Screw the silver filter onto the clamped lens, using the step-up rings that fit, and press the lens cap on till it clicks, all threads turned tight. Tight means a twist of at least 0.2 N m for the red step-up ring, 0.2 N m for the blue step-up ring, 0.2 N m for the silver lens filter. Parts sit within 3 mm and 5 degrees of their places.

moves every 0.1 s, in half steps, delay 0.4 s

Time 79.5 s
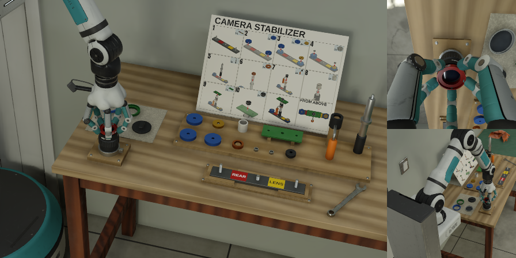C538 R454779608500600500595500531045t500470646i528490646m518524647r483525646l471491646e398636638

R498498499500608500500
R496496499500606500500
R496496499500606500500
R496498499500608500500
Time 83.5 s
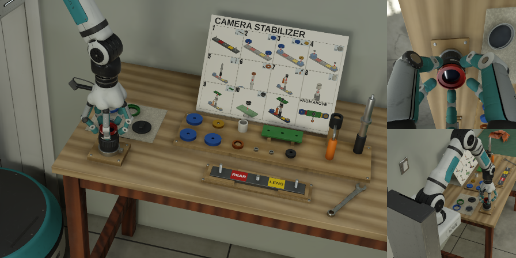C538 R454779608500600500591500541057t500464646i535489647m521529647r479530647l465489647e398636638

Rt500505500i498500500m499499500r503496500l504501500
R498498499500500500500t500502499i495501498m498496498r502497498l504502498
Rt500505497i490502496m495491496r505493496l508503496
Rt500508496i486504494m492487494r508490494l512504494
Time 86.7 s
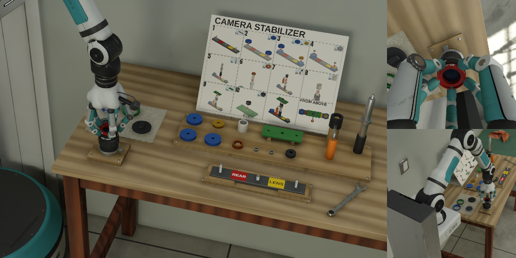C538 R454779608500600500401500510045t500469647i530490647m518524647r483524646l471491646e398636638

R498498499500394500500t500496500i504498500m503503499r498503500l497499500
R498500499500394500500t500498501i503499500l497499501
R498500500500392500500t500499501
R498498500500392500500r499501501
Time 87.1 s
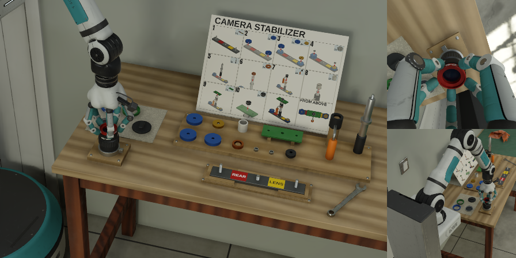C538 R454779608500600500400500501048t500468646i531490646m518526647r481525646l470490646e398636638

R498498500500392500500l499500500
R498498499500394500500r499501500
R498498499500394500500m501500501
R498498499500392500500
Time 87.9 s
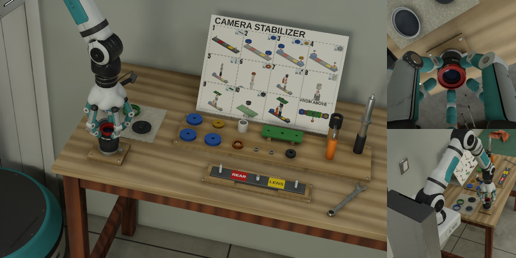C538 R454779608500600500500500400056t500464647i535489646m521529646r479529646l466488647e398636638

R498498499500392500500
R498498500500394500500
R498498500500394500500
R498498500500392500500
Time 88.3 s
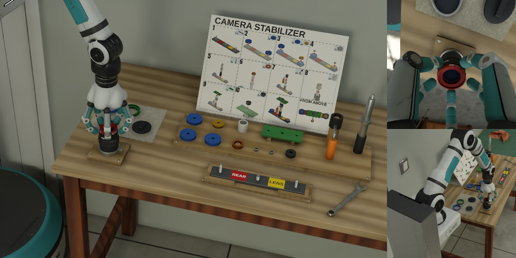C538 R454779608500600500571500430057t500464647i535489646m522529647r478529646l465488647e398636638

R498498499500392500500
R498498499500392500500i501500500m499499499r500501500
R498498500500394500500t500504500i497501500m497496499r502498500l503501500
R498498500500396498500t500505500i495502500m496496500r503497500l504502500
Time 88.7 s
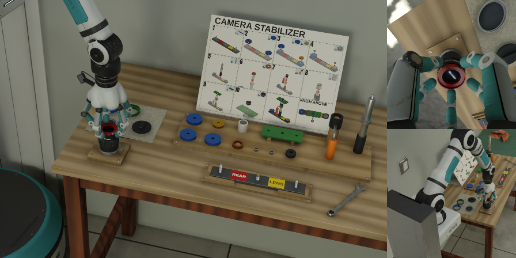C538 R454779608500600500600500502057t500464647i535489646m522529647r478529646l465488647e398636638

R498498500500426498500t500505500l504502500
R498498499498468500500t500505500i496501500m497497500r502497500l505502500
R498498499498522500500t500501500i496501500m497496500r502497500l505501500
R498498500500572500500t500499500i496501500m500499500r502496500l502500500
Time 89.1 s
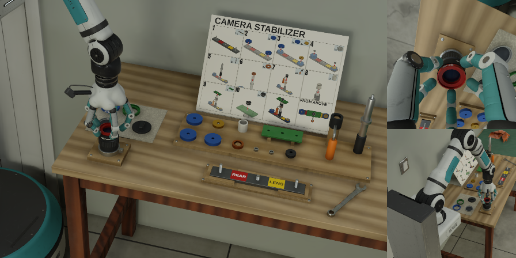C538 R454779608500600500569500573055t500465647i535489646m521528646r479529646l466489646e398636638

R498498500502600500500t500504498i497501499m497496498r502497499l504501498
R498500500502606500500t500510496i491504496m492491495r506492496l511503495
R498500499500608500500t500514494i484506492m489485491r510486492l518506491
R498498499500608500500t500514495i483506492m488485492r510485492l518506492
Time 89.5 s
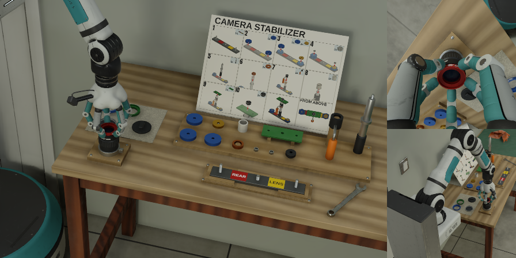C538 R454779608500600500548500588047t500469647i530490646m518525647r481526646l470491647e398636638

R498498500500608500500m488485491
R498498500500608500500
R498498500500608498500
R498498499500606498500l517504492
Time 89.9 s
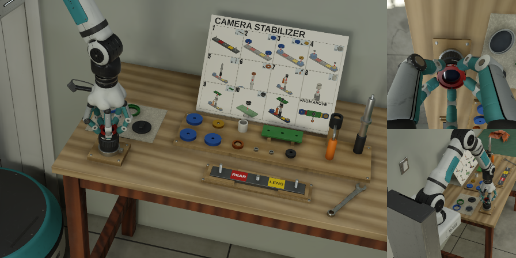C538 R454779608500600500595500531044t500470646i528490646m518524646r482525646l471491646e398636638

R498498499502606500500
R498498499502608500500
R498498499500608500500
R498496499500608500500
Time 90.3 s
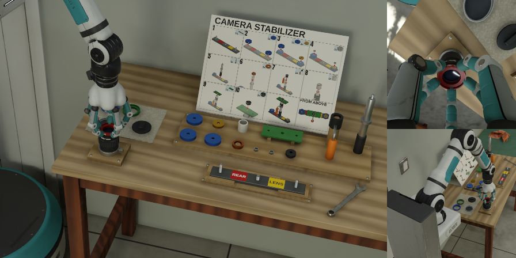C538 R454779608500600500589500454044t500471646i528490646m518524646r482525646l471491646e398636638

R498496499500608500500t500513494i485507492r511486492
R498498499500608498500m487486492
R498498500500606498500
R496496499500608500500
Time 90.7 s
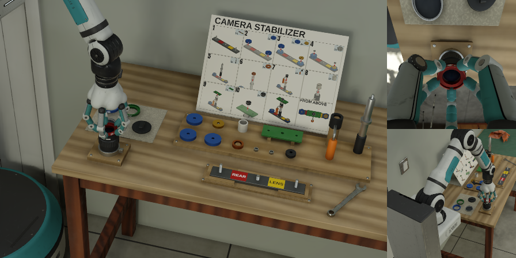C538 R454779608500600500529500404044t500471646i528490646m518524646r482525646l472491646e398636638

R496496499500608500500
R496498501500608500500
R496496501500606500500
R496496499500606500500
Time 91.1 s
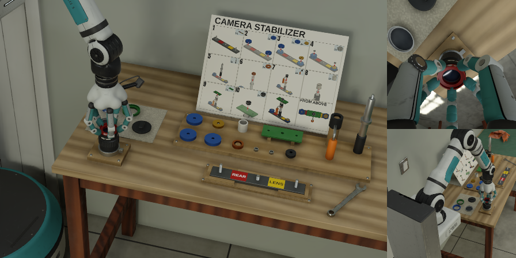C538 R454779608500600500452500412044t500471646i528491646m518524646r483525646l472491646e398636638

R498498499500604500500
R496496499500578500500i485510492m484488491r508484492l517502493
R496496501500538500500i486512493m482490492r506483493
Ri488516493r503482493l519497493
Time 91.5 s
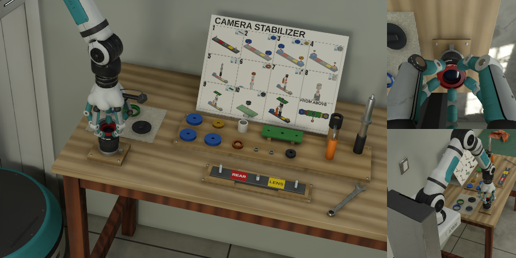C538 R454779608500600500404500472044t500471646i528490646m519523646r483525646l472492646e398636638

Rl519495493
Ri486508493m487488492r504484493l519497493
R498498500500500500500t500506497i493504497m493495497r502492497l509499497
R498498500500494500500t500501500i499499500m501500500r501501500l500501500
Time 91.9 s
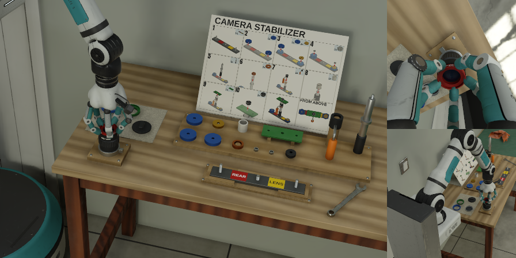C538 R454779608500600500403500525043t500471646i527488645m519522646r487527645l470496646e398636638

R498490500500494498500t500499500i500499500r500501500l499501500
R498480500t500501500
R498466507500482500500t500501500m499500500
R496458519500454502500t500499500i501499500m500501500r499501500l499499500
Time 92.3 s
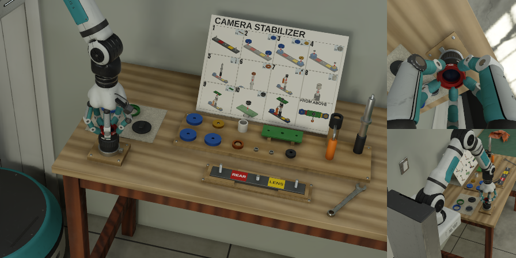C538 R454779608500600500403500524043t500470646i528491645m518523646r486526645l470495646e398636638

R495466540500428500500t500494500i506498500m502505500r495503500l496496500
R494482561500410500500t500491500i509497501m505508500r492506501l492493500
R493500574500402500500t500491500i510497501m505509500r491506501l492493501
R493512576500398500500t500494500
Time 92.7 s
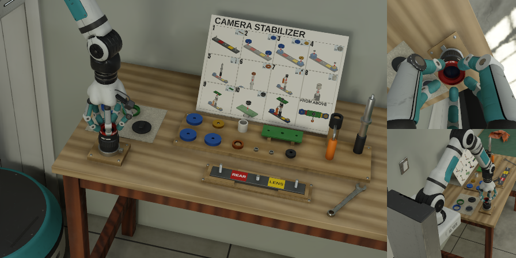C538 R454775608500600499401501517045t500469647i529490646m519523646r486527646l469496646e396634639

R491522574500398500500
R493524574500398500500
R492528572500398502500
R492532572500398502500
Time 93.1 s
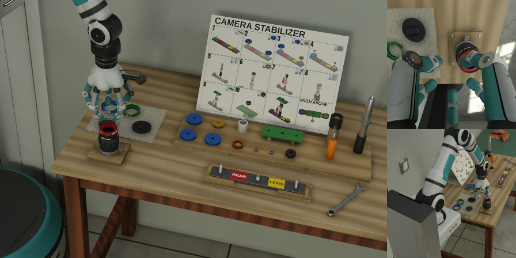C538 R453771620501600499410500456061t500461647i536488646m523530646r479532646l463490646e394629646

R494534569502398500500
R493536567502398500500
R493538565500398500500
R493540565500398500500
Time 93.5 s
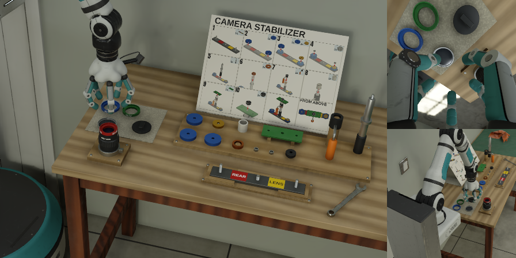C538 R452777636500600499465499406067t500458647i540487647m525534646r476534647l460488647e397629653

R495538557502398500500
R494536545502398500500
R496528528500412500500
R497518515500432498500
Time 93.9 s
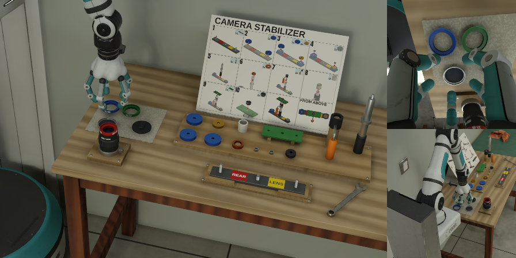C538 R451785651500600499539499408067t500458647i540487647m525534646r476534647l460488647e402633660

R497508505502458500500
R496502501502482500500
hold
hold
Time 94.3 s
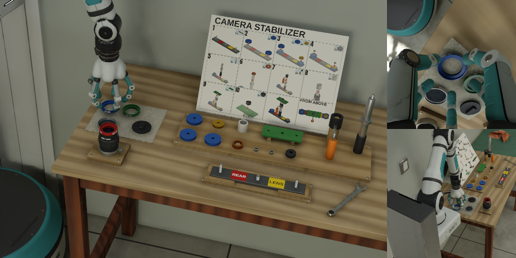C538 R450793661500600500590500457067t500458647i540487647m525534646r476534647l460488647e407638665

hold
R498510499
R498522499498500500500t500502500i498501500m499499500r501499500l503500500
R498522499t500506500i495502500m497496500r503496500l506501500
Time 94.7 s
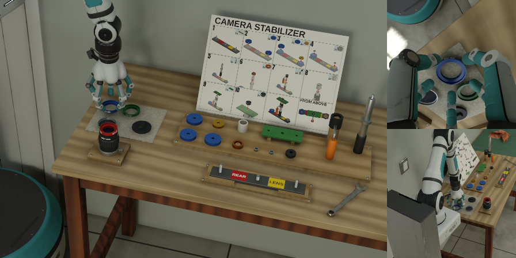C538 R450794662500600500597500475067t500458647i540487647m525534646r476534647l460488647e407639665

R498514499m495493500
Rt500506500i495502500m497496500r503496500l506502500
Rt500505500i495502500m497496500r503496500l505502500
Rt500501500i495502500m499500500r503496500l501501500
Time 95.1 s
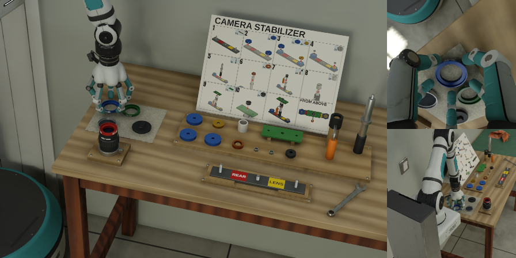C538 R450797662500600499597500475066t500459647i539487647m524533646r476534647l462488647e409641665

Rt500503499i497501499m497496499r501497499l504502498
Rt500506497i493502497m494492497r504494497l509503496
Rt500510496i489504495m492488495r507490495l514504494
R498498499l513504495
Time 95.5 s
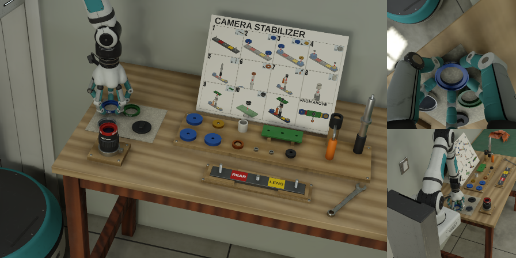C538 R450798662500600499597500475056t500465647i534489647m521529647r479529647l466489647e410642665

R496488499
R497474497500496500500
R500462482500472500500
R500454465500446500500
R502452446500426500500
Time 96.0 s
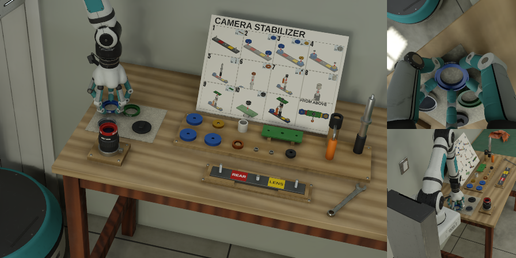C538 R450798662500600499597500475053t500466646i533490646m521528646r480528646l467490646e410642665

R501452436500416500500
R502456432500410500500
R504458429500408500500
R503460427498408500500
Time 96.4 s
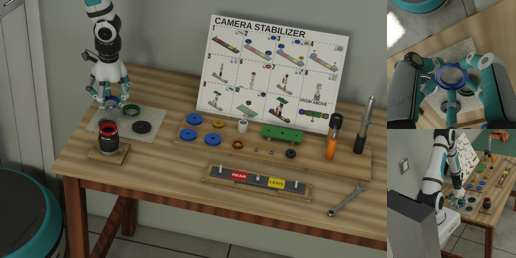C538 R451790657500600500600500502053t500466646i533490646m521528646r480528646l467490646e406637663

R503460427498410500500
R501464426498410500500
R503466425498408500500
R502470423498408500500
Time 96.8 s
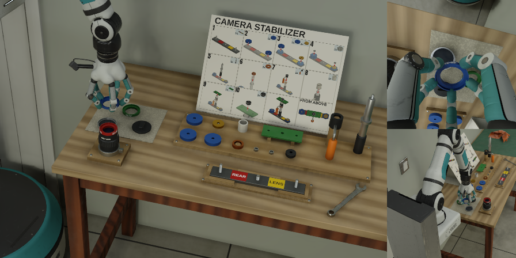C538 R452781642501600500577499563053t500466646i533490646m521528646r480528646l467490646e400632656

R502472423500408500500
R502478423500408500500
R501490434498408500500
R502500446498408500500i489502496m492489495r507491496l512503496
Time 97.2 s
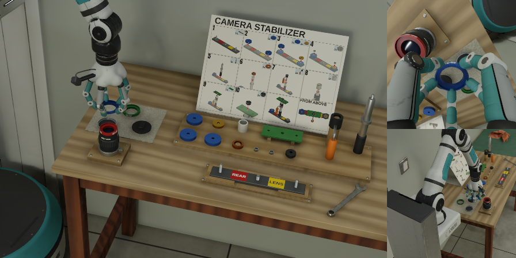C538 R453774626500600500521500598053t500466646i533490646m521528646r480528646l467490646e396629649

R500508467498422500500
R498512484498442500500
R497508497500466500500
hold
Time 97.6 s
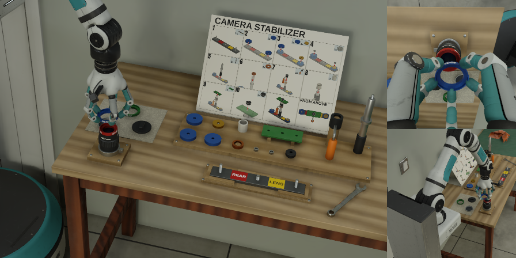C538 R454771611500600500455500589053t500466646i533490646m521528646r480528646l467490646e394630642

hold
hold
R500508498
R500516498
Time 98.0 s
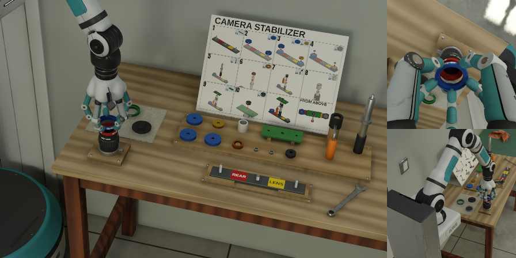C538 R454773608500600500425500567053t500466646i533489646m520528646r480528646l467490646e395633640

R500518498
R500514500500508498500
R498506500500544498500
R498502499500584500500i490504496m491490495r506490496l513501496
R498502499500604500500
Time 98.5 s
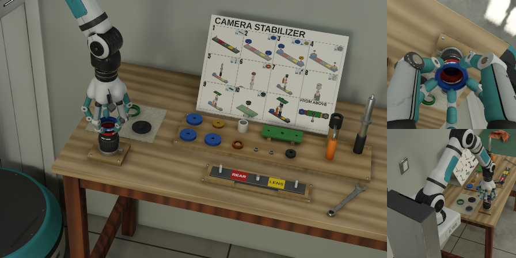C538 R454775608500600500426500567053t500466646i533489646m520528646r480528646l467490646e396634639

R498502500500608500500
R498502500500608500500
R498500500500608500500
R498500499500608498500
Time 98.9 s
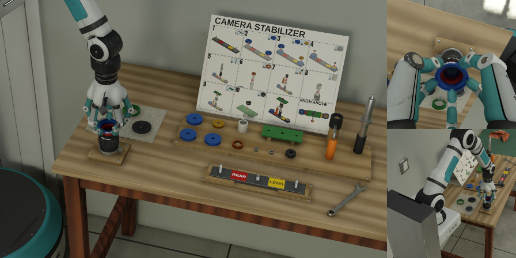C538 R454777608500600500450500587053t500466646i532489646m521528646r480529646l467490646e397635639

R498502499500608498500
R498502500502608500500
R498500500502608500500
R498500499500610500500m493490496l512504496
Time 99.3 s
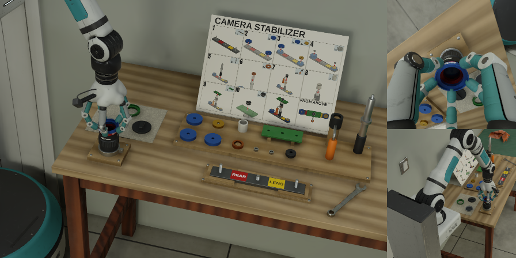C538 R454777608500600500526500597053t500466646i533489646m520528646r480528646l468489646e397635639

R498500499500610500500
R498500500502608500500
R500500498501608498500
R500500498500608498500
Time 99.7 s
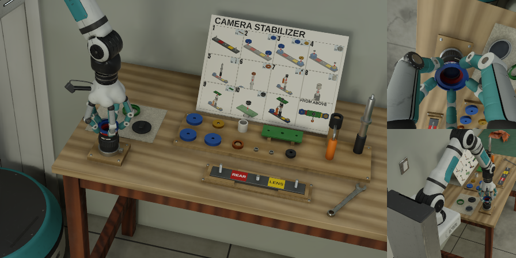C538 R454777608500600500587500549053t500465646i533489646m520528646r480528646l468488646e397635639

R498500500500608500500
R500500500500608500500
R500500498500608500500
R498500499500608498500
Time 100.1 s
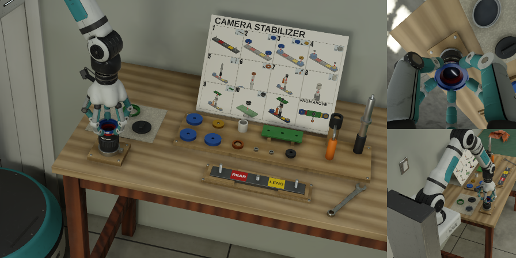C538 R454777608500600500596500472053t500465646i533489646m521528646r480528646l467489646e397635639

R498500499500610498500
R500500498501610498500
R500500498501608498500i490504497r505491497l512502496
R498500499500608500500
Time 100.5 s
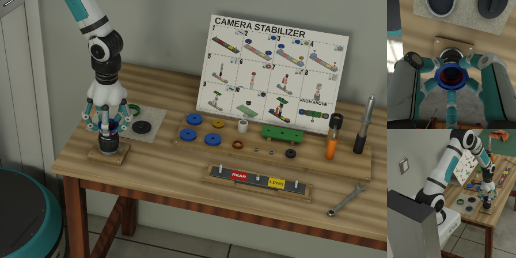C538 R454777608500600500548500412053t500465646i533489646m521527646r480528646l467489646e397635639

R498500499500608500500
R498500499500608498500
R498500499500608498500
R498500499500608500500t500509497i491503497m493491496r506492497
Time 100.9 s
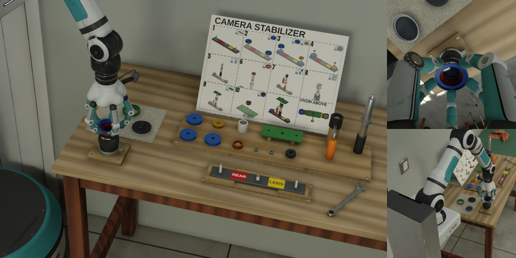C538 R454777608500600500470500405053t500465646i533489646m520527646r480528646l467489646e397635639

R498500499500610500500t500504499i496501499m497496499r503496499l505501499
R498500499500608500500t500499500i500499500m501500500r500500501l500500501
R498500499500580500500i501500500r499500500l499500500
R498502500500538500500t500499500i501500500m500501500r499500500
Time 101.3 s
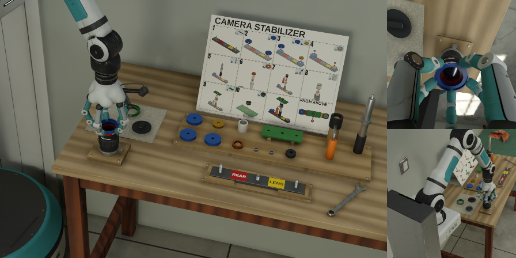C538 R454777608500600500411500454053t500465646i533489646m520528646r479528646l467489646e397635639

Rt500499500i501500500m500501500r499500499l500499499
Rt500498500i502500500m501502500r499501500l499499500
R498498499t500496500i504499500m502504500r498503500l496498500
Ri503499500m502503500r498503500
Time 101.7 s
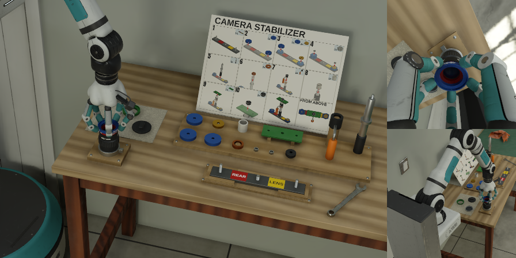C538 R454777608500600500403500524056t500464647i534488646m521529646r479529647l465489647e397635639

hold
R498498500500474500500i501500500
R498498500500430500500i501500500
R498498500500402500500
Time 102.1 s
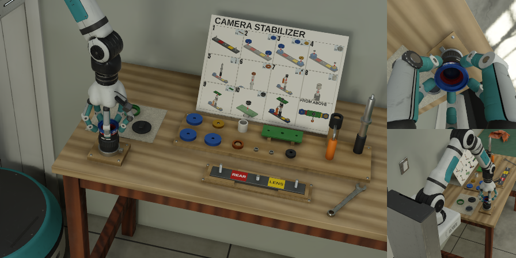C538 R454777608500600500404500528060t500462647i536488646m522530646r478530646l464488647e397635639

R498498499500394500500i501500500
R498498499500394500500
R498498500500392500500
R498498500500392500500
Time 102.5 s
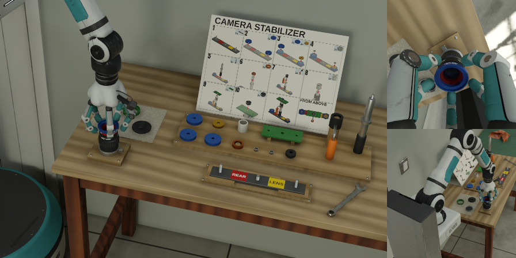C538 R454777608500600500400500505065t500460647i538487646m524532646r476532646l461487647e397635639

R498498500500392500500
R498498499500394500500
R498498499500394500500
R498498499500392500500
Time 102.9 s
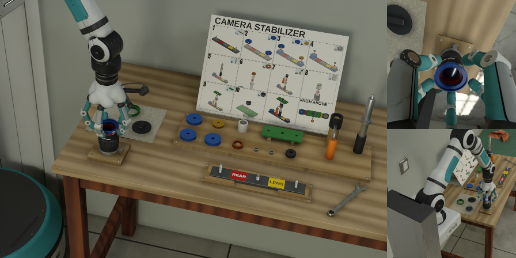C538 R454777608500600500426500433065t500460647i539487646m524532646r476533646l461487647e397635639

R498498500500392500500
R498498500500394500500
R498500500500394500500
R498500499500392500500
